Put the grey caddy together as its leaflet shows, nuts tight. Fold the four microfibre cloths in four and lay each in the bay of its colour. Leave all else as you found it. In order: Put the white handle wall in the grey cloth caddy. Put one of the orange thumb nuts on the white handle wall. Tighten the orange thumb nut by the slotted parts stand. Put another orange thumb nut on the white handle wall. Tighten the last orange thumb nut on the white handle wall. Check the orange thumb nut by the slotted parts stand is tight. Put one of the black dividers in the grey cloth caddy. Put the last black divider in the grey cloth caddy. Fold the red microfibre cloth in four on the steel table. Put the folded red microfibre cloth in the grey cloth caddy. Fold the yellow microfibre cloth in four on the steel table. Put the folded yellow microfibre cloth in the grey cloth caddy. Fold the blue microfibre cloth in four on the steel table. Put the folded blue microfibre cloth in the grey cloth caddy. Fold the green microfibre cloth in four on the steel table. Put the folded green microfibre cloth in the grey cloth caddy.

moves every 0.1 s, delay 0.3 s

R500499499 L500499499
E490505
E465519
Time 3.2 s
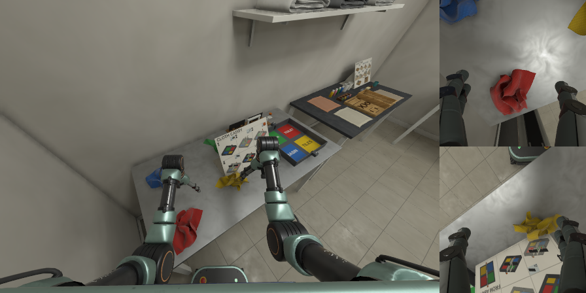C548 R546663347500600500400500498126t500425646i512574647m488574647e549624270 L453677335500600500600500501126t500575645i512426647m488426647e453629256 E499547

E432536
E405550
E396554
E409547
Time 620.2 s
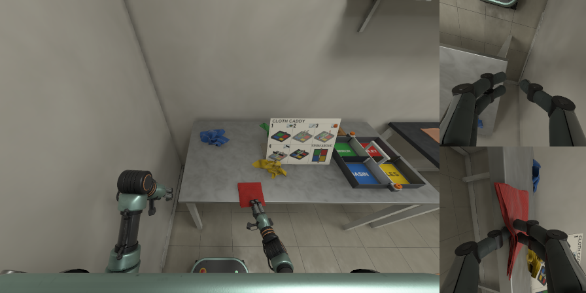C549 R545700321479530593500405531001t500491643i512508645m488510644e558629208 L438656312500598520402504483020t500519646i512482646m488482646e435633228 E500549

Rt500508497i500494498m500495499
Ri500493498
hold
Rm500495498
R499495503498500500500t500509497
R499490504494500500500i500493497
R499486505492500500500t500509496m500494498
R498487505493499500500i500493497
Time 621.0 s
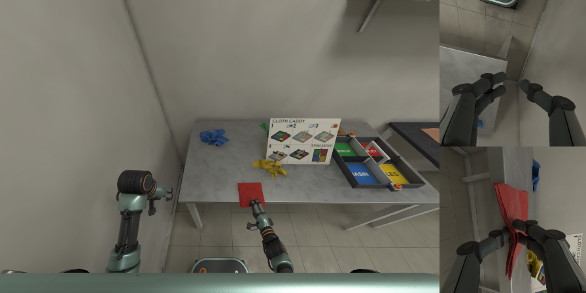C549 R545700321479531593500405532001t500490644i512508645m488510645e558629208 L438656312500598520402504483020t500519646i512482646m488482646e435633228 E500549

R499491501494500500500t500506498i500494498m500496499
R501490501495501500500t500502499i500497499m500499500
R501489502495500501500t500502500
R499490501495500501500i500497499m500499500
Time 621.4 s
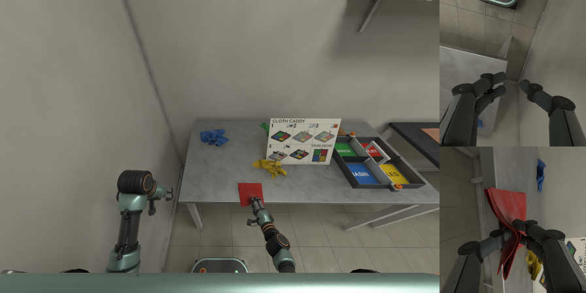C549 R544695322478541589500409542000t500492644i512507645m488509645e557628204 L438656312500598520402504483020t500519646i512482646m488482646e435633228 E500549

R500491501494500500500
R500490502493500500500t500503499
R501488503492500500500i500496499
R501487504491501500500
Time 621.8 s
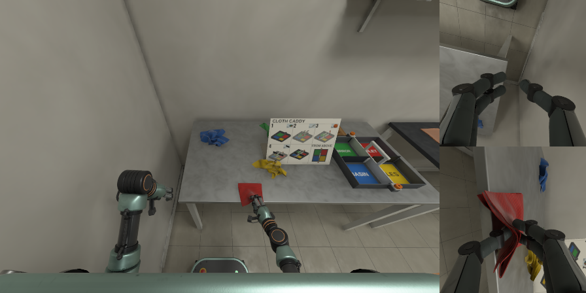C549 R544692323479547586500412548000t500491644i512508646m488510646e557627203 L438656312500598520402504483020t500519646i512482646m488482646e435633228 E500549

R501484505489501500500
R501481506486500500500
R501479507484500500500
R501477508483500500500t500504498m500497499
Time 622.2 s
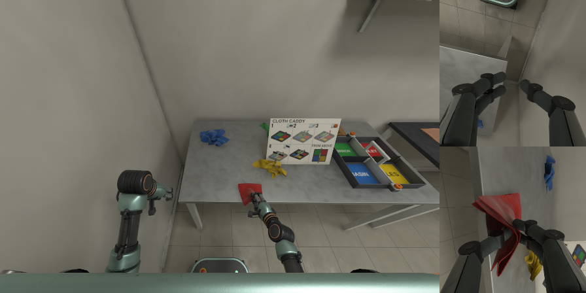C549 R544687325479558579500419559000t500491644i512507646m488510646e556628204 L438656312500598520402504483020t500519646i512482646m488482646e435633228 E500549

R501476509482500500500
R500477508482500500500
R500476508483500500500
R500474509483500500500
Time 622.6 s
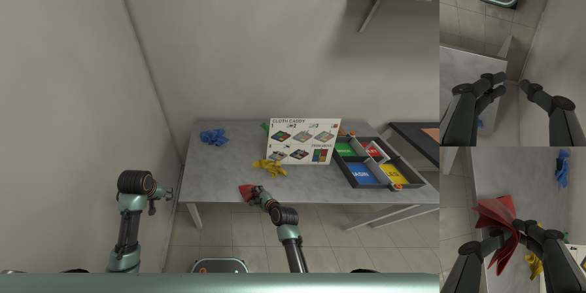C549 R545678328479574563500435576000t500491644i512507646m488509645e556630212 L438656312500598520402504483020t500519646i512482646m488482646e435633228 E500549

R500474509482500500500m500499500
R500472510482500500500m500498499
R500473509483500500500t500505498i500495498m500497499
R500471509483500500500t500504498m500498499
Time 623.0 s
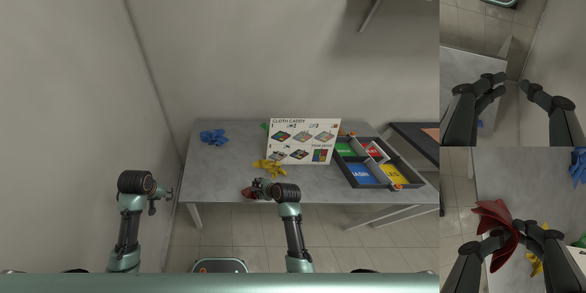C549 R545670331479586547501452588000t500491644i512507646m488509645e556632223 L438656312500598520402504483020t500519646i512482646m488482646e435633228 E500549

R500474508483500500500t500504499i500496499
R500479506486500500500
R500485504491499500500
R500492501
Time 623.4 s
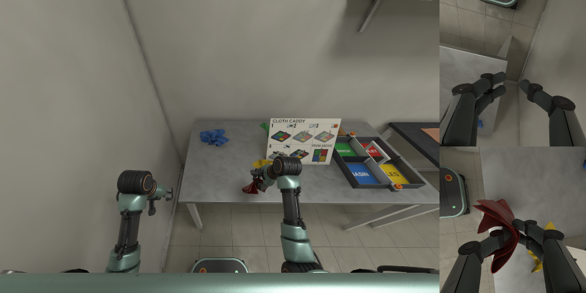C549 R545659334479595525501475597000t500491644i512507646m488509645e556632243 L438656311500598520402504483020t500519646i512482646m488482646e435633228 E500549

R500497499499500500500
hold
hold
hold
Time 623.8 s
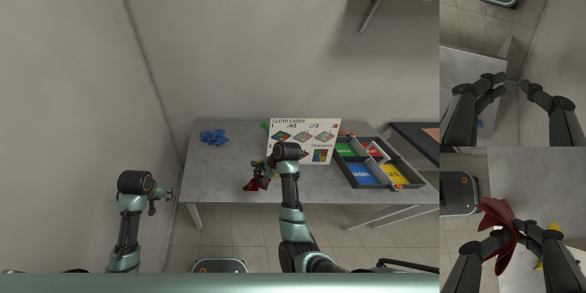C549 R545654336479597514500486599000t500491645i512507646m488509645e556630255 L438656311500598520402504483020t500519646i512482646m488482646e435633227 E500549

hold
R500500500
hold
hold
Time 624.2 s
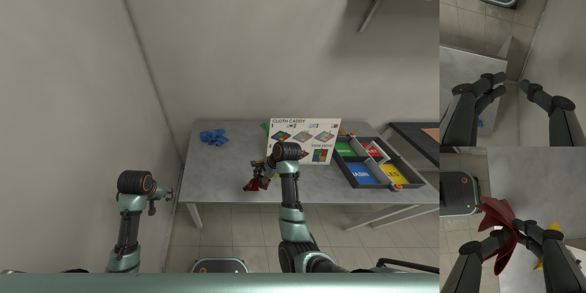C549 R545654336480597514501486599000t500491645i512507646m488509645e556630255 L438656311500598520402504483020t500519646i512482646m488482646e435633228 E500549

hold
hold
hold
R504499491500501500500
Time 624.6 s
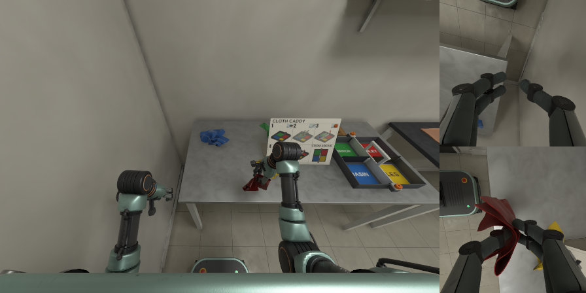C549 R545655336479597514501486599000t500491645i512507646m488509645e556630255 L438656311500598520402504483020t500519646i512482646m488482646e435633228 E500549

R507499483500503500500
R511499475501504500500
R513499471501505499500
R513500469501506499500
R513500470501506500500
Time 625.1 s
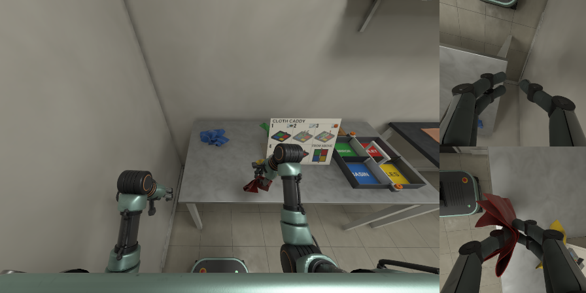C549 R546655332480597515503486599000t500491645i512507646m488509645e559631249 L438656311500598520402504483020t500519646i512482646m488482646e435633227 E500549

R513500469501506500500
R513499470501505499500
R510499475501504499500
R508499481500503500500
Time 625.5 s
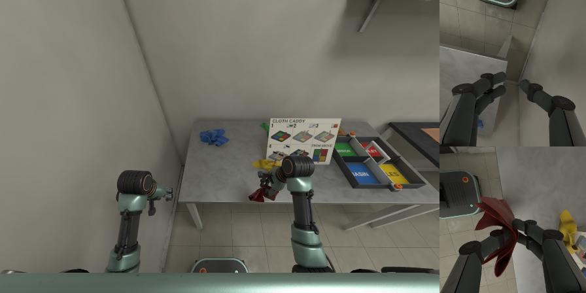C549 R551655322482597518510484598000t500491645i512507646m488509645e564633240 L438656311500598520402504483020t500519646i512482646m488482646e435633228 E500549

R504499489500502500500
hold
hold
hold
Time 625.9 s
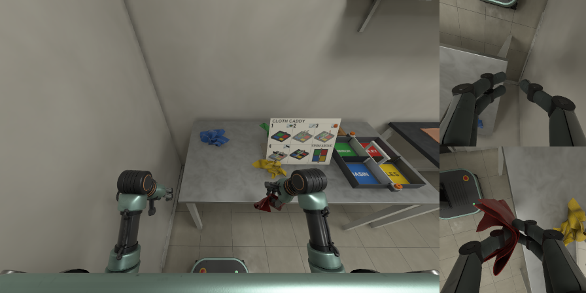C549 R556655311484597520516483597000t500491645i512507646m488509645e574632228 L438656312500598520402504483020t500519646i512482646m488482646e435633228 E500549

R500499499
B500498500
B500494500
B500488501
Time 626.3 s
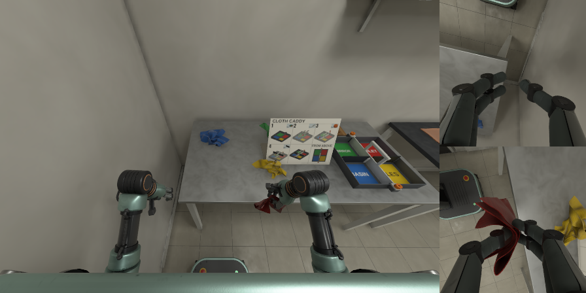C549 R556655311484597520517483597000t500491645i512507646m488509645e574632227 L438656312500598520402504483020t500519646i512482646m488482646e435633228 E500549

B500482502
B500476503
B500471503
B500466503
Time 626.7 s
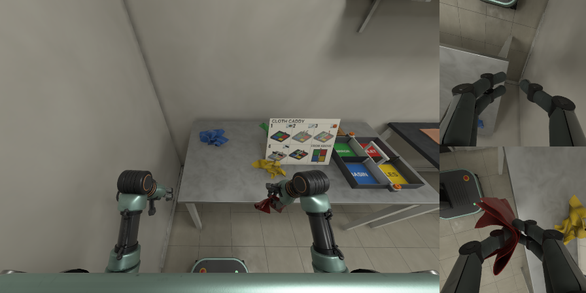C549 R557654311484597520517483597000t500491645i512507646m488509645e576632228 L438656312500598520402504483020t500519646i512482646m488482646e437633228 E500549

B500461504
B500456505
B500452505
B500447505
